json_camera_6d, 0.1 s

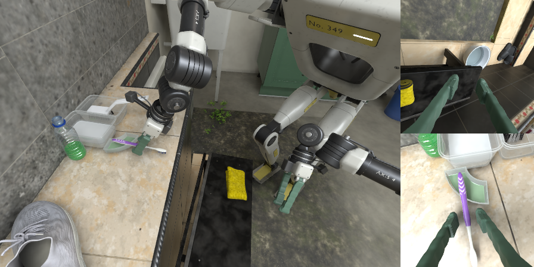R -196 37 671, -52 56 65, 15 -69 71, 36. L 276 240 689, -31 94 15, -2 15 -99, 36. Camera 1200, 3 -72 -70
{"right": {"position": [-0.196, 0.037, 0.671], "rotation": [-0.841, -0.465, -0.277, 0.148, -0.689, 0.709], "gripper": 0.036}, "left": {"position": [0.276, 0.240, 0.689], "rotation": [0.950, 0.310, 0.032, -0.017, 0.154, -0.988], "gripper": 0.036}}

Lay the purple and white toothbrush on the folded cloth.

{"right": {"position": [-0.197, 0.037, 0.672], "rotation": [-0.838, -0.470, -0.276, 0.148, -0.684, 0.714], "gripper": 0.007}, "left": {"position": [0.276, 0.240, 0.689], "rotation": [0.950, 0.310, 0.032, -0.017, 0.154, -0.988], "gripper": 0.036}}
